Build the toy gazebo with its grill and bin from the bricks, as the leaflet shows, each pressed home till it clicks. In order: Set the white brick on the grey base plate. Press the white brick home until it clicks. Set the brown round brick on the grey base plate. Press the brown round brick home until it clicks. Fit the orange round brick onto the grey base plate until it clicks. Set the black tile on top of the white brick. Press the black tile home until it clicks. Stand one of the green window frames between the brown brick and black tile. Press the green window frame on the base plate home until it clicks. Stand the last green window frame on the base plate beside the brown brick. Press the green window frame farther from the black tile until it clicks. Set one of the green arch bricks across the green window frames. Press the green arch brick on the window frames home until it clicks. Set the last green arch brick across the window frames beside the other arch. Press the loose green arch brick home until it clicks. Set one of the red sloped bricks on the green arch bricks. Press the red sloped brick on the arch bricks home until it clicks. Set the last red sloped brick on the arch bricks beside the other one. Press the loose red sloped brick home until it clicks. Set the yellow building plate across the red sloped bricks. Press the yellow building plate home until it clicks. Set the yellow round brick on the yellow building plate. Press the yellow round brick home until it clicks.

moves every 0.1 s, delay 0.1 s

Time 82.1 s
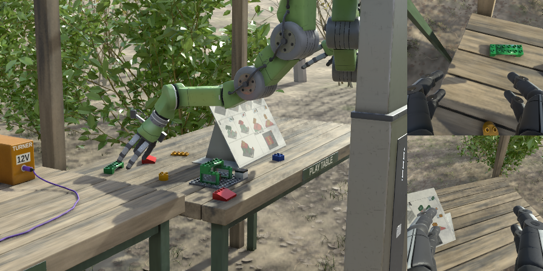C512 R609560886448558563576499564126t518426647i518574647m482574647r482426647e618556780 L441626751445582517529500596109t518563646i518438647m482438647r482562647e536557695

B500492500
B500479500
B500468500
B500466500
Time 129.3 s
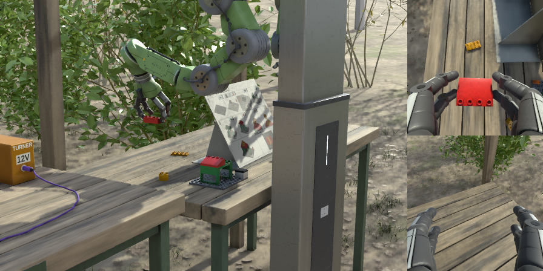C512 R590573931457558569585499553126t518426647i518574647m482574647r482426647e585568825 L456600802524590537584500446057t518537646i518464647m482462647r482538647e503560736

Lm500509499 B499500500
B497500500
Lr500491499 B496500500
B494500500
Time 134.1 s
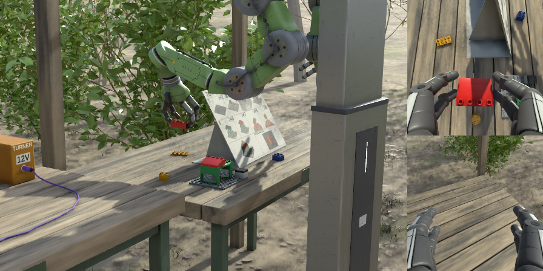C512 R616573909457558569584499554126t518426647i518574647m482574647r482426647e611568803 L482600781524590537584500446057t518537646i518464647m482463647r482537647e529560715

B489500500
Lm500517497 B490500500
B491500501
B492500501
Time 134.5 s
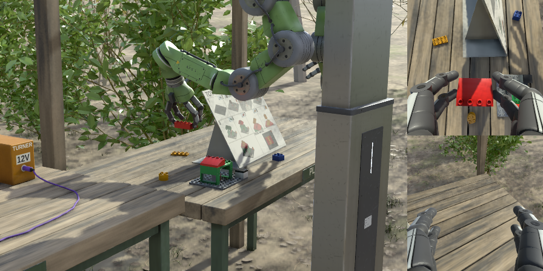C512 R619573907457558569584499554126t518426647i518574647m482574647r482426647e614568800 L485600778524590537584500446057t518537646i518464647m482463647r482537647e532560712

Lr500483497 B493500500
B495500499
B497500500
hold
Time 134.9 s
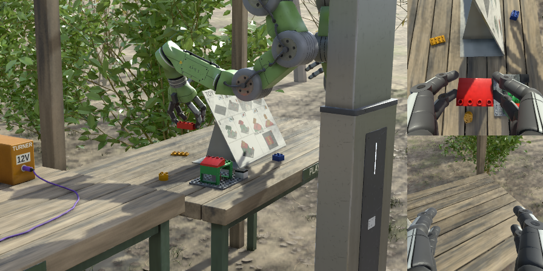C512 R621573905457558569584499554126t518426647i518574647m482574647r482426647e616568799 L487600777524590537584500446057t518537646i518464647m482463647r482537647e534560711

B499500500
B498500500
Lm500518497 B496500500
B495500500
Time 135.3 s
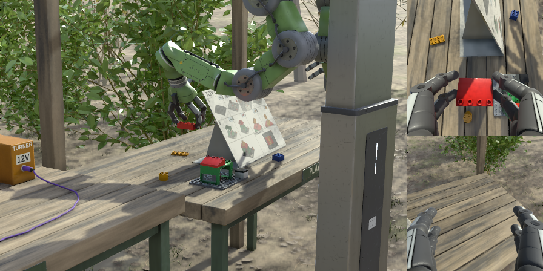C512 R621573905457558569584499554126t518426647i518574647m482574647r482426647e616568799 L487600776524590537584500447057t518537646i518464647m482463647r482537647e535560710

Lr500482497 B493500500
B492500500
B491500500
B490500500
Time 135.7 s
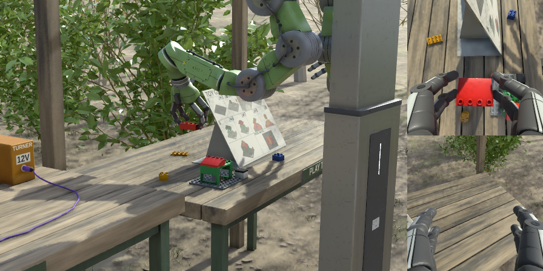C512 R624573903457558569584499554126t518426647i518574647m482574647r482426647e619568796 L490600774524590537584500446057t518537646i518464647m482463647r482537647e537560708

B490500500
B490500500
B490500500
B489500500
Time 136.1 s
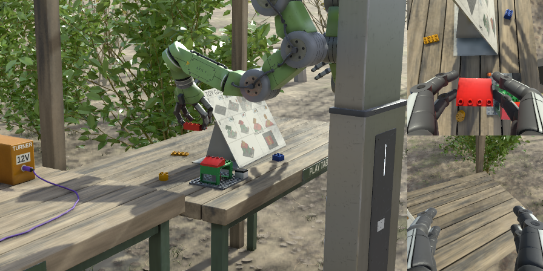C512 R627573900457558569584499554126t518426647i518574647m482574647r482426647e622568794 L493600771524590537584500446057t518537646i518464647m482463647r482537647e541560706

Lr500481497 B490500500
Lm500519497 B491500500
B492500500
B493500500
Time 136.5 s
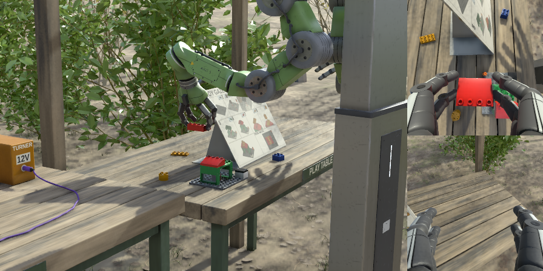C512 R630573898457558569584499554126t518426647i518574647m482574647r482426647e625568791 L496600769524590537584500446057t518537646i518464647m482463647r482537647e544560703

Lr500481496 B495500500
B497500500
hold
B499500500
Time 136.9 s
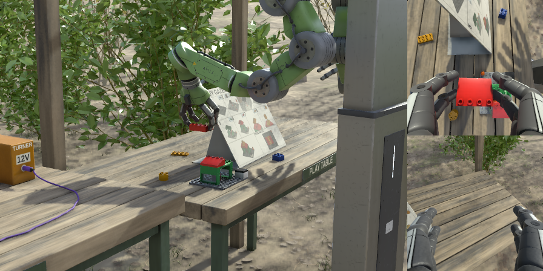C512 R631573897457558569584499554126t518426647i518574647m482574647r482426647e626568790 L497600768524590537584500446057t518537646i518464647m482463647r482537647e545560702

Lm500519496 B498500500
B496500501
Lm500520496 B495500501
B493500500
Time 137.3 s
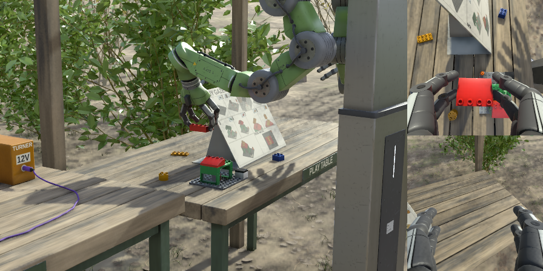C512 R632573896457558569584499554126t518426647i518574647m482574647r482426647e627568790 L498600767524590537585500447057t518537646i518464647m482463647r482537647e546560701

B492500499
Lr500480496 B491500500
B490500500
B490500500
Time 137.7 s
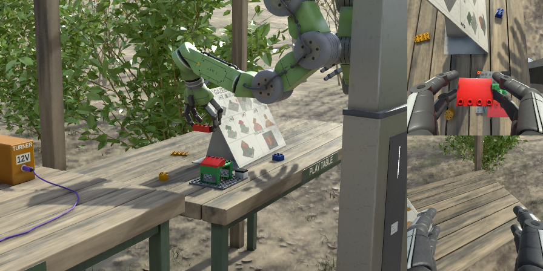C512 R635573894457558569584499554126t518426647i518574647m482574647r482426647e630568787 L501600765524590537585500447057t518537646i518464647m482463647r482537647e549560699

B489500500
B489500501
B490500500
B491500500
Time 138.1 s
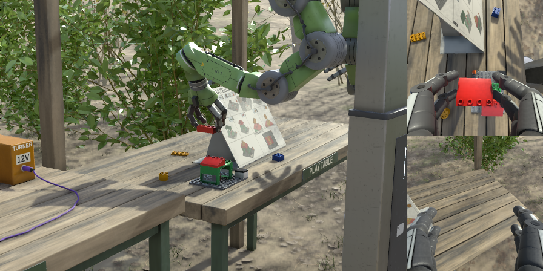C512 R638573891457558569584499554126t518426647i518574647m482574647r482426647e633568784 L505600762524590537585500447057t518537646i518464647m482463647r482537647e552560696

B491500500
Lm500521496 B492500500
B494500500
B496500500
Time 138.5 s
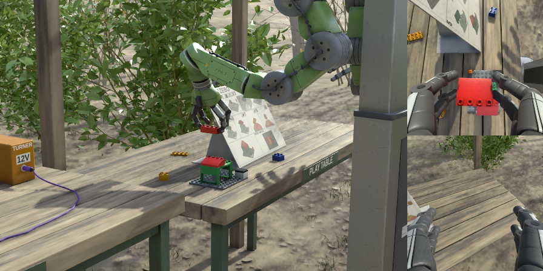C512 R641573889457558569584499554126t518426647i518574647m482574647r482426647e636568782 L507600760524590537585500447057t518537646i518464647m482463647r482537647e555560694

B497500500
hold
B498500500
Lm500521495 B497500500
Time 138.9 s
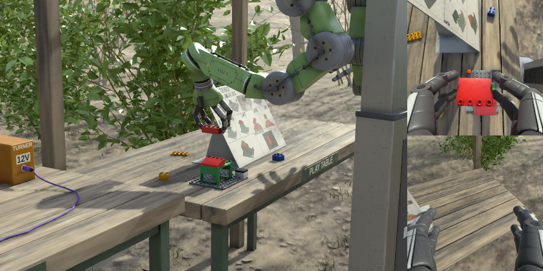C512 R641573888457558569584499554126t518426647i518574647m482574647r482426647e637568782 L508600759524590537585500447057t518537646i518464647m482463647r482537647e555560693

Lr500479496 B495500500
B494500500
B492500500
B491500500
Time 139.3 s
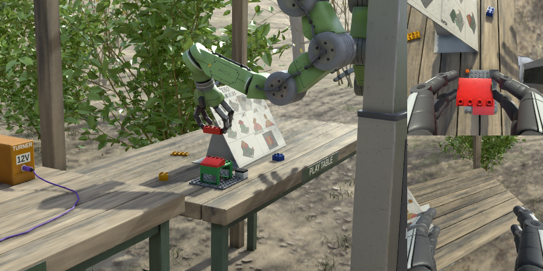C512 R643573887457558569584499554126t518426647i518574647m482574647r482426647e639568780 L510600758524590537585500447057t518537646i518464647m482463646r482537647e557560692

B490500500
B489500501
B490500501
B491500500
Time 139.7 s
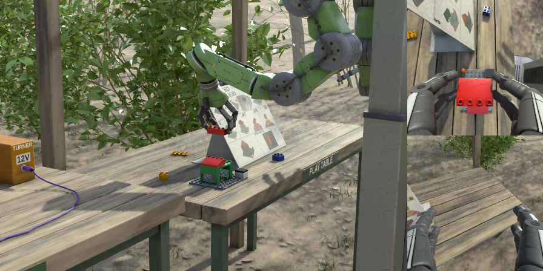C512 R646573884457558569584499554126t518426647i518574647m482574647r482426647e642568778 L513600755524590537585500447057t518537646i518464647m482463646r482537647e560560689

B492500499
Lm500521495 B493500500
B495500500
Lr500478495 B497500500
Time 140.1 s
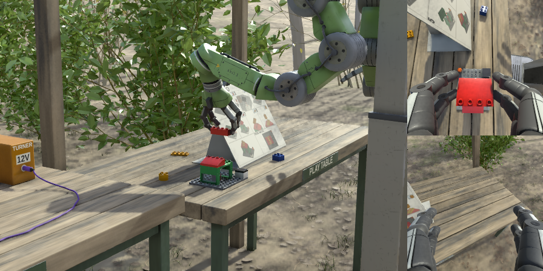C512 R649573882457558569584499554126t518426647i518574647m482574647r482426647e644568776 L515600753524590537585500447057t518537646i518464647m482463646r482537647e563560687

hold
hold
L497513501
L495526502m500522495
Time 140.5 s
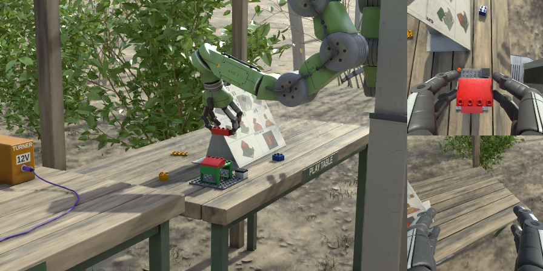C512 R649573882457558569584499554126t518426647i518574647m482574647r482426647e644568775 L515602753524590537585500447057t518537646i518464647m482463646r482537647e563561687

L496537501
L498540500
L500536499
L501526499m500522496
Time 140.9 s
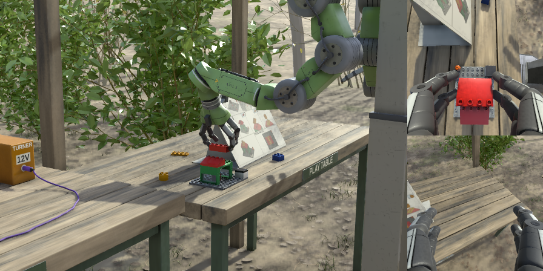C512 R649573882457558569584499554126t518426647i518574647m482574647r482426647e644568776 L514617754524590537584499446057t518537646i518464647m482463646r482537647e562566687

L501513499
hold
L500500498
Lr500478495
hold
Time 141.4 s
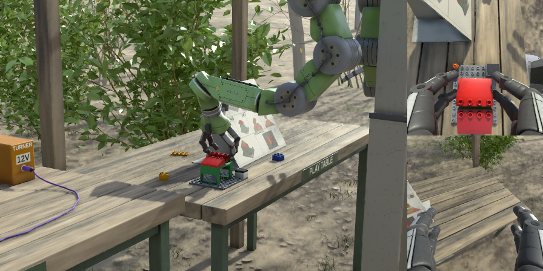C512 R649573882457558569584499554126t518426647i518574647m482574647r482426647e644568775 L514621754524590537585500447057t518537646i518464647m482463647r482537646e563567687

L499499496
L497500493r500477495
hold
L499502497m500523495
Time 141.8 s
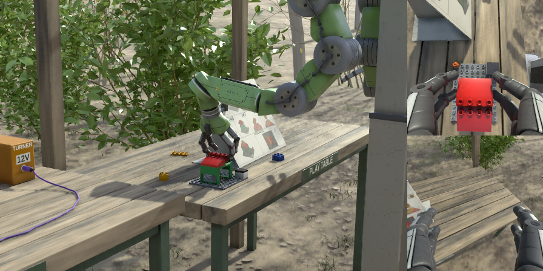C512 R649573882457558569584499554126t518426647i518574647m482574647r482426647e644568775 L513621752524590537585500447057t518537646i518464647m482463647r482537646e563567687

L500502499
L500503499
L500503499
L500503499
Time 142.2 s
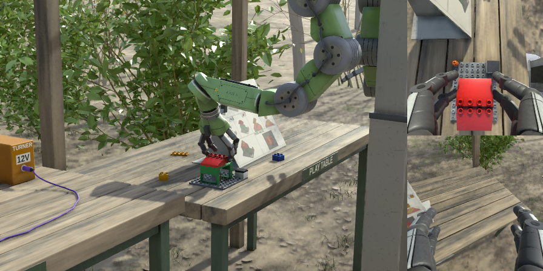C512 R649573882457558569584499554126t518426647i518574647m482574647r482426647e644568775 L513622752524590537585500447057t518537646i518464647m482463646r482537646e563567687

hold
hold
L500502499
hold
Lt500503500i500497499m500520496r500480496
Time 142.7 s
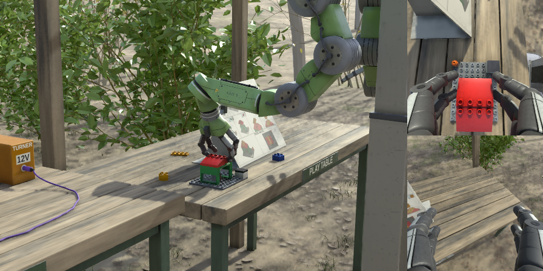C512 R649573882457558569584499554126t518426647i518574647m482574647r482426647e644568775 L513623752523590537585500447057t518537646i518464647m482463646r482537646e563567687

Lt500508500i500491499m500514498r500486497
L500501499t500509500i500490500m500511499r500489498
Li500493500m500509499r500491499
Lt500503500m500507499r500492499
Lm500505500r500493500
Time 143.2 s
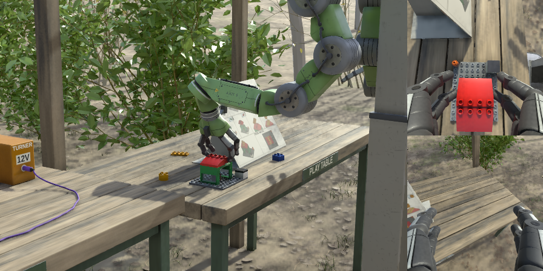C512 R649573882457558569584499554126t518426647i518574647m482574647r482426647e644568775 L513623752523590537585500447076t518546647i518454647m482463646r482538646e563567687

Lm500504500r500495500
Lm500502500r500496500
Lt500499500i500501500r500496500
Lt500504500i500496500m500495501r500503501
Lm500493501r500505501
Lm500492500r500507500
L500499499m500492499r500508499
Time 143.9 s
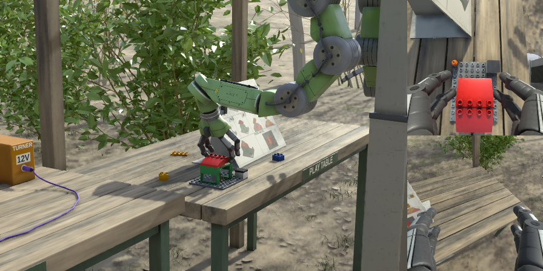C512 R649573882457558569584499554126t518426647i518574647m482574647r482426647e644568776 L513623752524590537585500447083t518550647i518451647m482456647r482543647e563567687

Lr500507499
hold
hold
Lm500499500
hold
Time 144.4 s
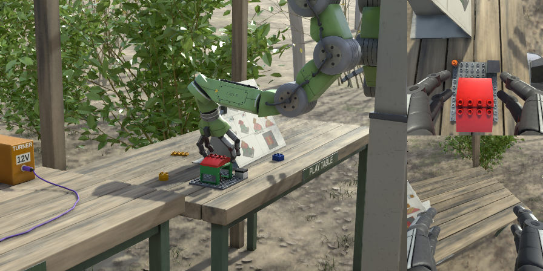C512 R649573882457558569584499554126t518426647i518574647m482574647r482426647e644568775 L513623752524590537585500447083t518550647i518450647m482450646r482549646e563567687

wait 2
L500492499t500499500i500501500m500501500r500499500
L501485499t500494500i500509500m500509500r500491500
L502482501t500497500i500502500m500502500r500497500
L503485503t500493500i500506500m500506500r500493500
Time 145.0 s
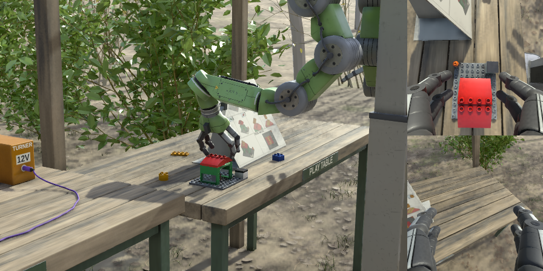C512 R649573882457558569584499554126t518426647i518574647m482574647r482426647e644568775 L513618752523590537585500447075t518546647i518455647m482455647r482544646e563566687

L503491504t500491500i500509500m500509500r500491500
L503497504i500512500m500512500r500488500
Lt500490500i500512500m500512500r500488500
Lt500495500i500504500m500504500r500498500
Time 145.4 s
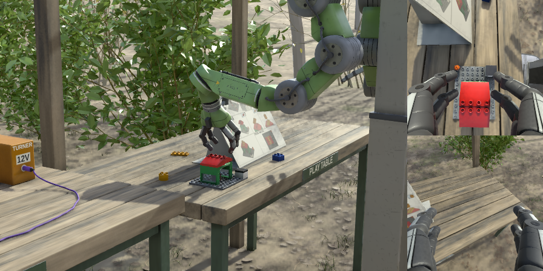C512 R649573882457558569584499554126t518426647i518574647m482574647r482426647e644568775 L514616754524590537585500447055t518536647i518465647m482465647r482534646e563565687

Lt500488498i500516497m500516497r500484497
Lt500498500i500502500m500502500r500498500
Lt500496500i500504500m500504500r500496500
Lt500496500i500505500m500505500r500496500
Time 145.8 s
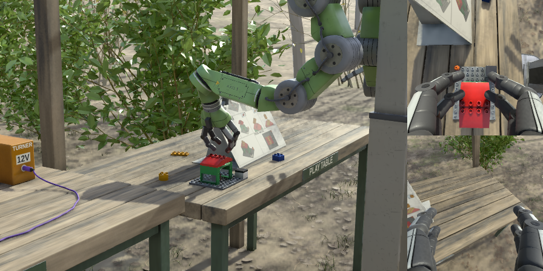C512 R649573882457558569584499554126t518426647i518574647m482574647r482426647e644568775 L514616754524590537585500447041t518529646i518472646m482473646r482527646e563565687

Lt500486497i500520495m500519495r500481495
Lt500500501i500501500m500500501r500500501
Lt500503501i500494502
L501502499i500490503
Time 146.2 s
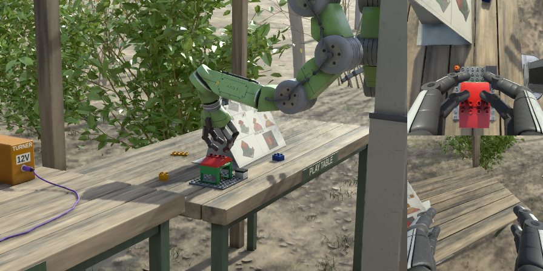C512 R649573882457558569584499554126t518426647i518574647m482574647r482426647e644568775 L514616754524590537585500447030t518525646i518479646m482478646r482522646e563565687

L501508499
L501513499
L501514498
L501513496m500499500
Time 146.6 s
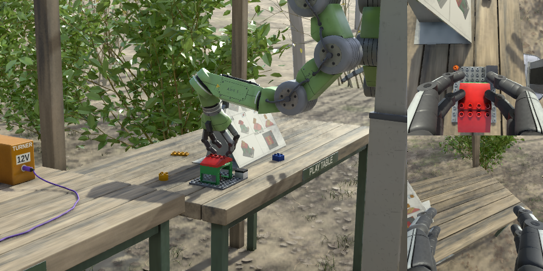C512 R649573882457558569584499554126t518426647i518574647m482574647r482426647e644568775 L514619755523590538585500447035t518526646i518475647m482476646r482526646e563566687

L502517494
L502520494m500498501
L502522493
L502522493
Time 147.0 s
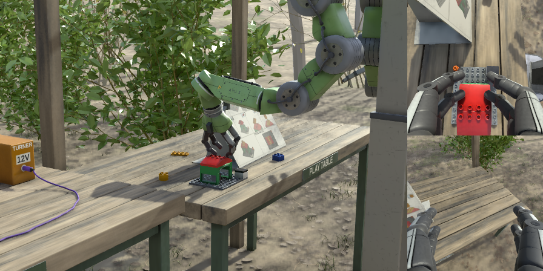C512 R650573882456557569584499554126t518426647i518574647m482574647r482426647e644568775 L515620755522589539585502447035t518526646i518475647m482475645r482525644e563567687

L502522493r500502503
L502517494m500498502r500502504
L500510496
L499500498r500504504
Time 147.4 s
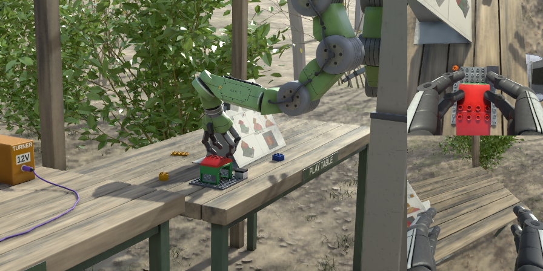C512 R650573882457557569584499554126t518426647i518574647m482574647r482426647e644568775 L515620754522590538585501447035t518526646i518475647m482473646r482523645e563567687

L499488500m500499502r500505504
L500477502
L500471501m500501500r500501500
L502477499r500498498e498495501
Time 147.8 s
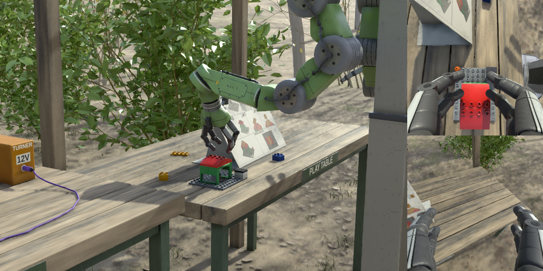C512 R648573882457558569584499554126t518426647i518574647m482574647r482426647e644568776 L514613755524590537585500447035t518526646i518475647m482472648r482528649e563564687

L501488499e498499501
Lm500501499e499500501
hold
hold
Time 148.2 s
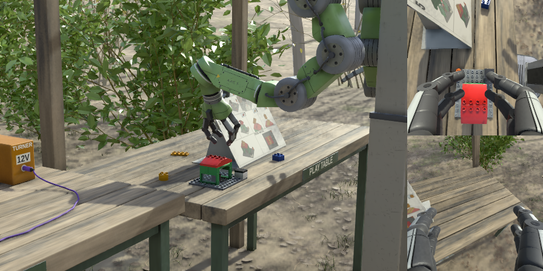C512 R649573882457558569584499554126t518426647i518574647m482574647r482426647e644568776 L515610755524590537585500447036t518526646i518474647m482474647r482526647e562564688

hold
Li500499500
Lt500507502i500493502m500493502r500507502
Lt500518504i500477504m500478504r500522504
Lt500539502i500466502m500464502r500534502
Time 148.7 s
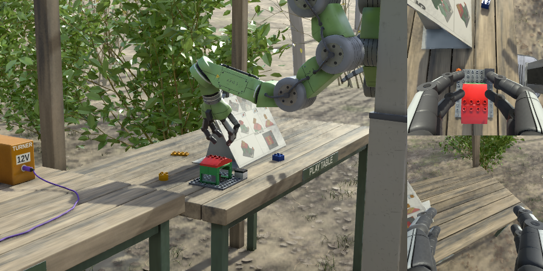C512 R649573882457558569584499554126t518426647i518574647m482574647r482426647e644568776 L515610755524590537585500447044t518530648i518470648m482470648r482530648e562564688

Lt500540498i500464498m500464499r500536498
Lt500525497i500472496m500472496r500528496
Lt500512497
Lt500505498
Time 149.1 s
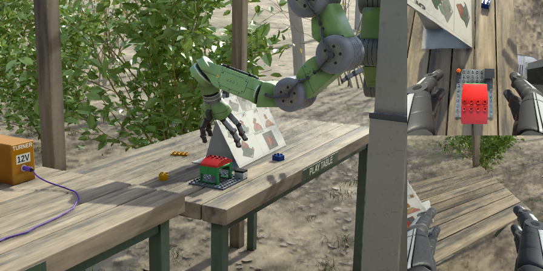C512 R649573882457558569584499554126t518426647i518574647m482574647r482426647e644568776 L514610755524590537585500447125t518571648i518430648m482430648r482569648e562564688

hold
hold
Lt500499500
B505500500
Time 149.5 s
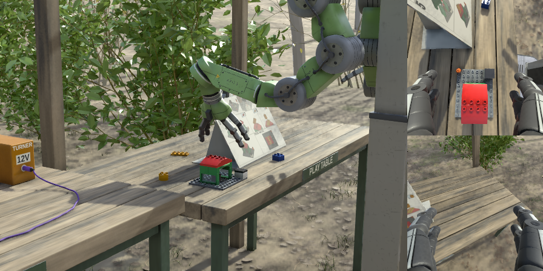C512 R649573882457558569584499554126t518426647i518574647m482574647r482426647e644568776 L514610755524590537585500447126t518575646i518426647m482426647r482573647e562564688

B513500500
B524500500
B533500500
B542500501
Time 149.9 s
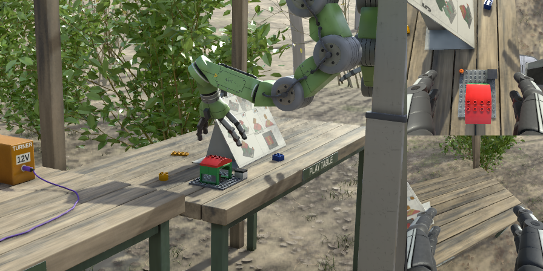C512 R645572885456557570584499554126t518426647i518574647m482574647r482426647e638568781 L510609758523590538585501447126t518574646i518426647m482426647r482573647e556564693

B548500501
B554500501
B558500500
B560500500
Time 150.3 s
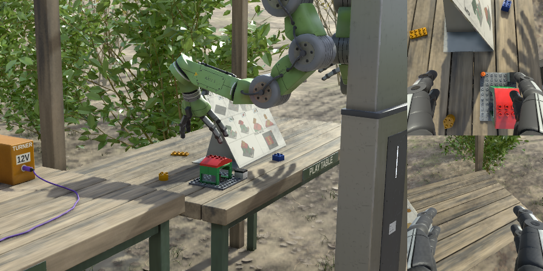C512 R628573899456558569584499554126t518426647i518574647m482574647r482426647e621568795 L493610772523590537585500447126t518574646i518426647m482426647r482573647e539564707

B561500500
B560500501
B558500501
B553500501
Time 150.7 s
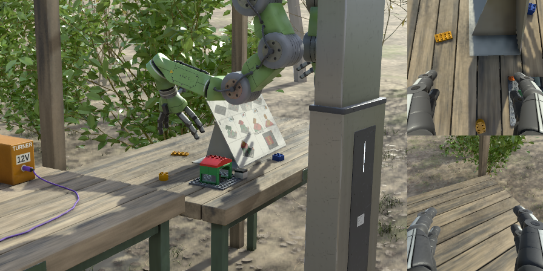C512 R608573915456558569584499554126t518426647i518574647m482574647r482426647e601568811 L474610788524590537585500447126t518574646i518426647m482426647r482573647e520564723

B546500500
B539500500
B531500500
B522500501
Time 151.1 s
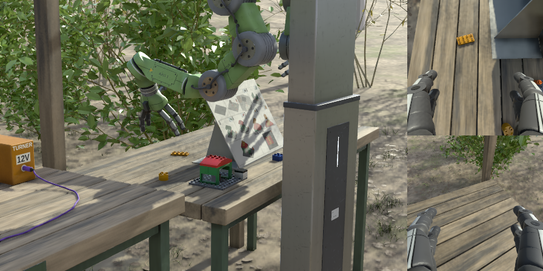C512 R593573927456558569584499554126t518426647i518574647m482574647r482426647e588568821 L459610800524590537585500447126t518574646i518426647m482426647r482573647e507564733

B512500500
hold
hold
hold
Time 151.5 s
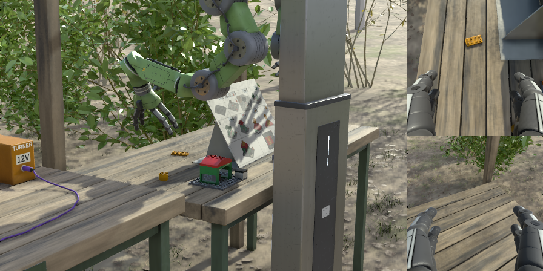C512 R590573930456558569584499554126t518426647i518574647m482574647r482426647e586568823 L456610802524590537585500447126t518574646i518426647m482426647r482573647e504564735

hold
hold
hold
hold
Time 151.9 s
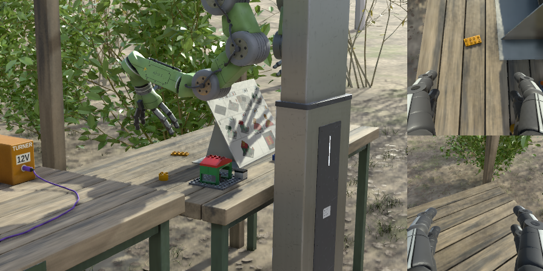C512 R590573930456558569584499554126t518426647i518574647m482574647r482426647e586568823 L456610802524590537585500447126t518574646i518426647m482426647r482573647e504564735

hold
hold
L505497504500505500500t500496501i500502500m500503500r500498500
L509496511500510500500t500491501i500508500m500508500r500492500
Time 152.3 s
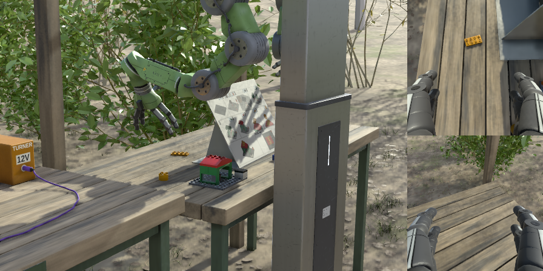C512 R590573930456558569584499554126t518426647i518574647m482574647r482426647e586568823 L456610802524590537585500447126t518574646i518426647m482426647r482573647e504563736

L512494518500515500500t500488500i500511500m500512500r500489500
L514494521500518500500t500490499i500510499m500511499r500490499
L516493523500520500500t500493499i500510499m500511499r500490499
L517494522500520500500t500495500i500510500m500511500r500490500
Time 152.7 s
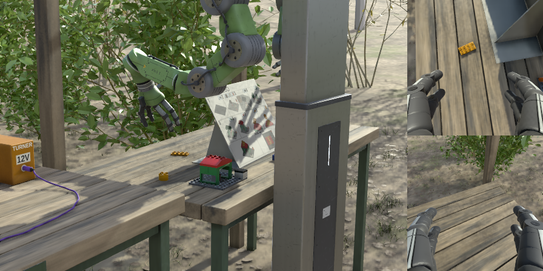C512 R590573930456558569584499554126t518426647i518574647m482574647r482426647e586568823 L461608810531590531570500429105t518561647i518439647m482440647r482561647e499561742

L517493523501520500500t500495500i500512500m500512500r500488500
L517494523501519500500t500494500i500512500m500513498r500488500
L516496523500519500500t500493500i500511497m500512494r500489496
L516498522500519500500t500492500i500512491m500513488r500488491
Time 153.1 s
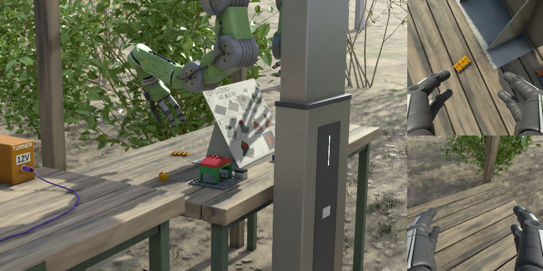C512 R590573930456558569584499554126t518426647i518574647m482574647r482426647e586568823 L469606820538590521548500412084t518553647i518453647m482455645r482547647e495558751

L517501523501520500500t500491500i500513486m500512487r500487485
L517505522501520500500t500491496i500511487m500509490r500489488
L515509521500519500500t500491491i500503493m500503495r500497493
L513514518500519500500t500491488i500503497m500502498r500497497
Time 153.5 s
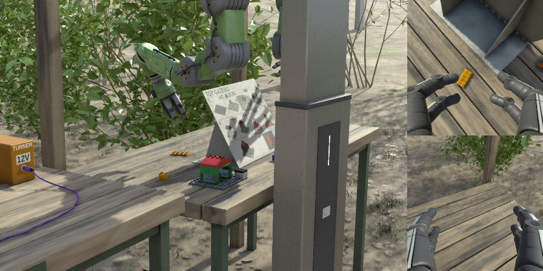C512 R590573930456558569584499554126t518426647i518574647m482574647r482426647e586568823 L476607829543590509520500402057t518542644i518469632m482470631r482531632e492555762

L511519515501519500500t500489489i500499500r500502500
L508523511501519500500t500491498i500506497m500507498r500494498
L506525507501519500500t500503503i500502499m500500501r500499500
L504524504501517500500t500502500i500501500m500499501
